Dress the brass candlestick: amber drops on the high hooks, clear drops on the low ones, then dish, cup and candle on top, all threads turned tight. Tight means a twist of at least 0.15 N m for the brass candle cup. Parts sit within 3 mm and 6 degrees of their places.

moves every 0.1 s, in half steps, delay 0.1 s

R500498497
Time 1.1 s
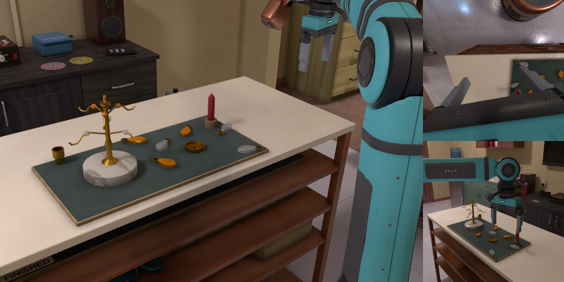C528 R567593535500600500437500423110

E490510
E465535
R500496497 E432570
E402600
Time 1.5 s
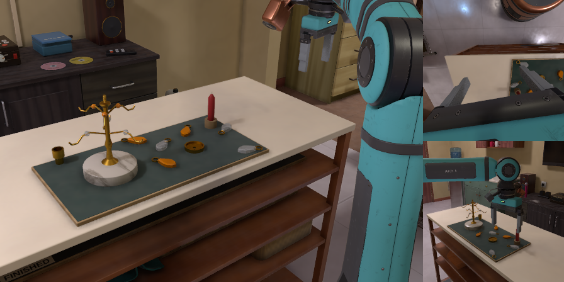C528 R567593536500600500437500423110

E387616
E392611
E417585
hold
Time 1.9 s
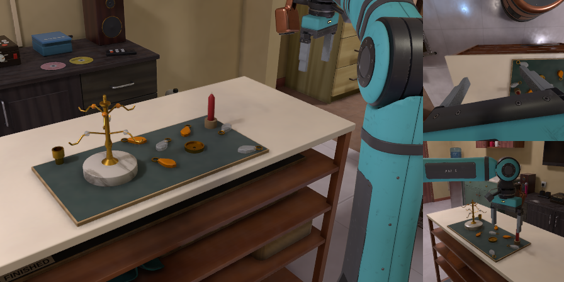C528 R567593536500600500437500423110

hold
hold
hold
hold
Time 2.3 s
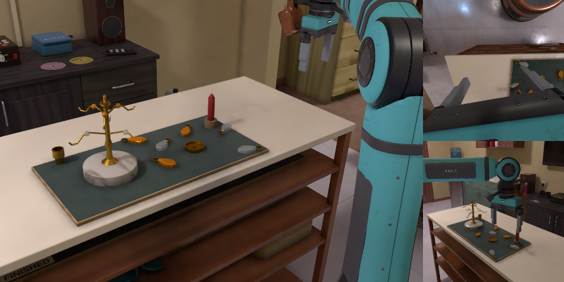C528 R567593536500600500437500423110

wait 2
R486500499499504498460
R467502501496506495460
R439514501492512491460
R416526503488516486469
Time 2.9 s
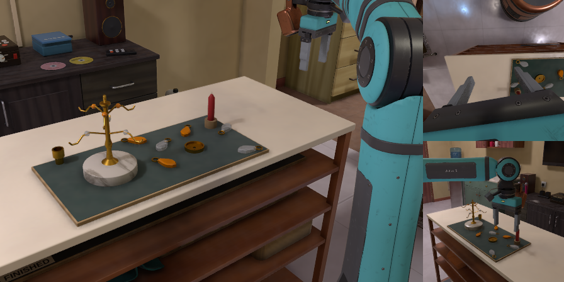C528 R565594536501600499436500424077

R398542501485520486500
R385550502484522485500
R380556502483522486500
R376558504483522486500
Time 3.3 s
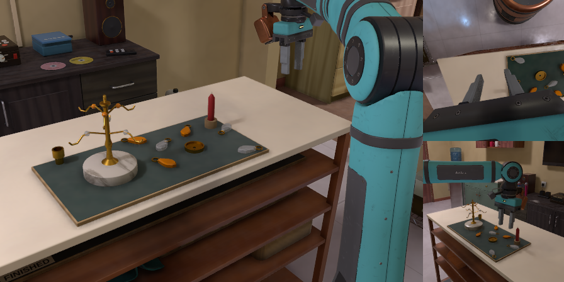C528 R550599537508599492428500430046

R376558506484522488500
R374558505484522488500
R375556502484522487500
R373556499482520487500
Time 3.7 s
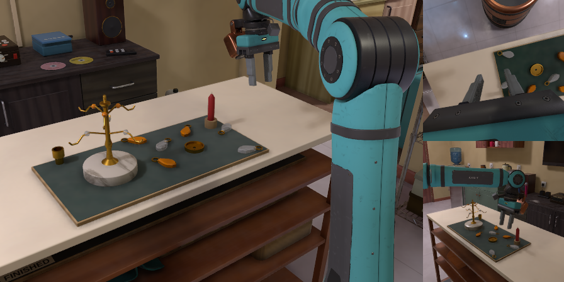C528 R530609538514597481420500440046

R373558496482520487500
R374558495481522489500
R377560503480522490500
R381560513480522491500
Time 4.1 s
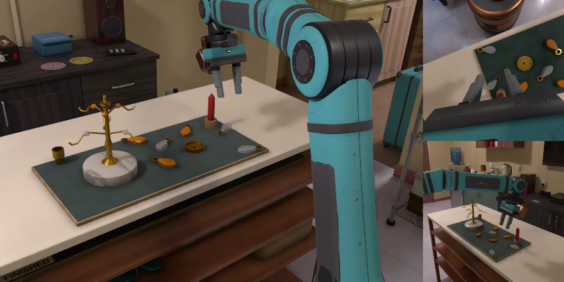C528 R508620538518593468413500451046

R386564533480522491500
R395564547479522492500
R407566556481522493500
R424564554481522494500
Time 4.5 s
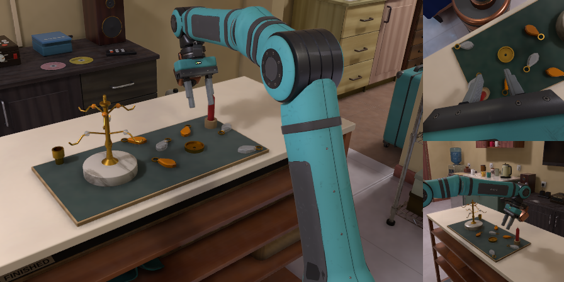C528 R491629542519589458408500460046

R446558537483518493500
R469548516485514495500
R485530501491510497500
hold
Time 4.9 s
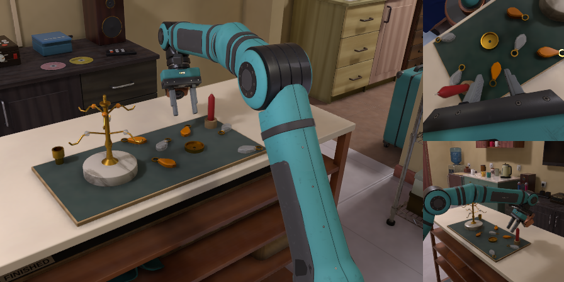C528 R481639550517583447405500470046

hold
hold
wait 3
R501494496
hold
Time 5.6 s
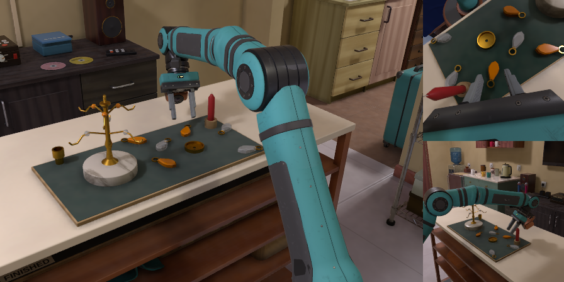C528 R480641549516582445404500472046

hold
hold
hold
R503508490
R504518485
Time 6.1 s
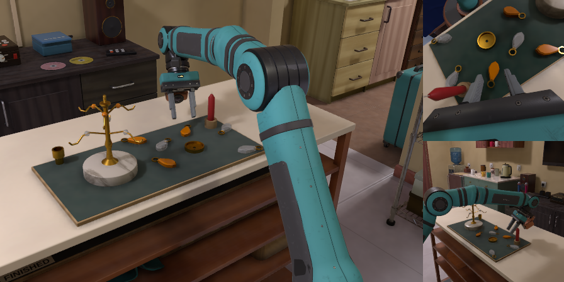C528 R480641549516582445404500472046

R507530477
R508534473499498502500
R508536473
R507532475
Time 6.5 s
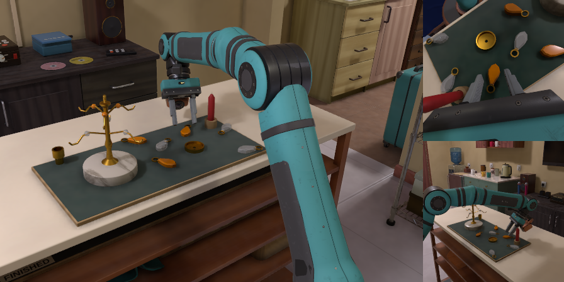C528 R481645546516582445404500472046

R506520481
hold
hold
R501498498500500500478
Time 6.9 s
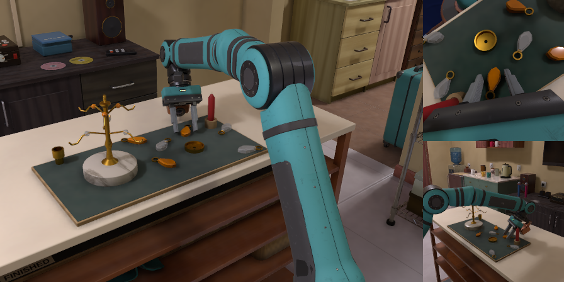C528 R482649544516582445404499471046

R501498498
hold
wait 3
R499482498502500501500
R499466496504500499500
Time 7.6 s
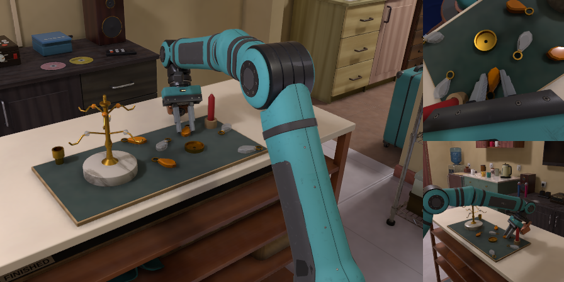C528 R482649544516582445404499471028

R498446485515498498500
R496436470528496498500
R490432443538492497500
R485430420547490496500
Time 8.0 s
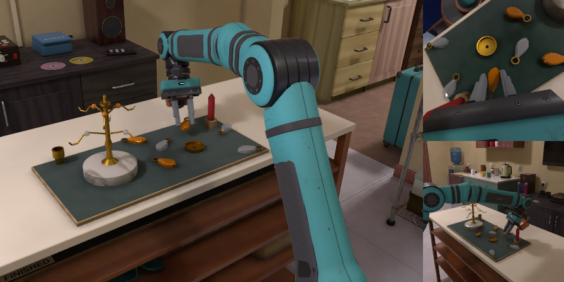C528 R482642541517586452404503470029

R480432404552490495500
R475432395552492496500
R473432394552492496500
R469432392552492497500
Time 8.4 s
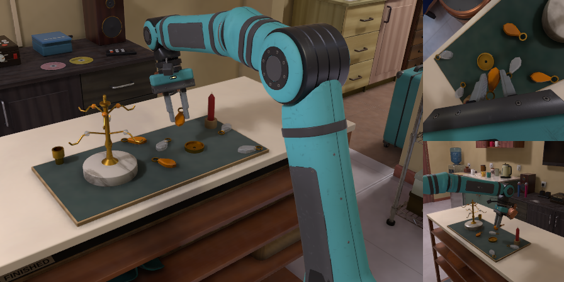C528 R479631527522595478406514468028

R467434387552494497500
R464434382549494498500
R462438375545496498500
R463442370541498497500
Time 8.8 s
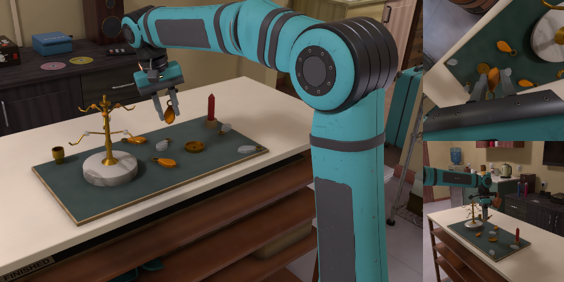C528 R473621509524597506408525470028

R461450366539500498500
R460458366536500499500
R454466366534498499500
R445474367533496501500
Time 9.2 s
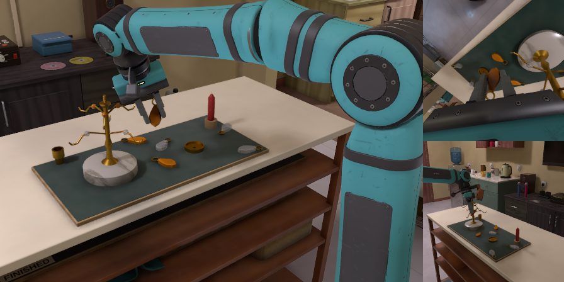C528 R467614488525593527408532476028

R432486373531492502500
R420500381530488503500
R411520402530482505500
R409534426528478505500
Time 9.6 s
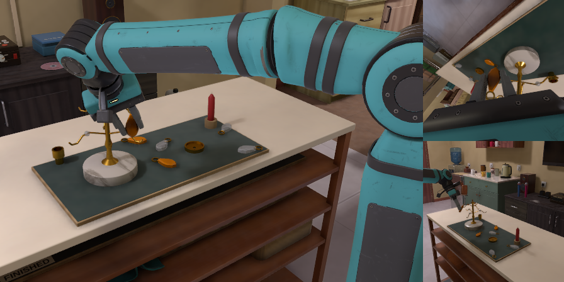C528 R456612468523586545409536478028

R425540461523478506500
R449534488517482505500
R474522505
R489510507505494504500
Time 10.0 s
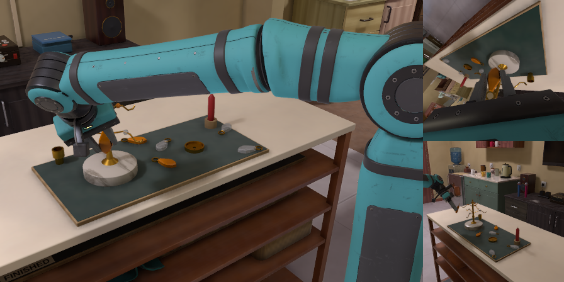C528 R444618462516580558411537472028

R499502504
hold
hold
hold
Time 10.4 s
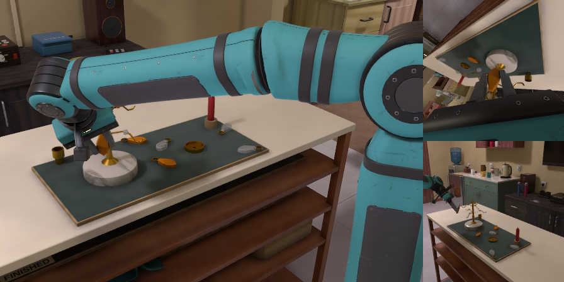C528 R443619462513580559411536471028

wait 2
R504498501
R503498503
hold
R502498501
hold
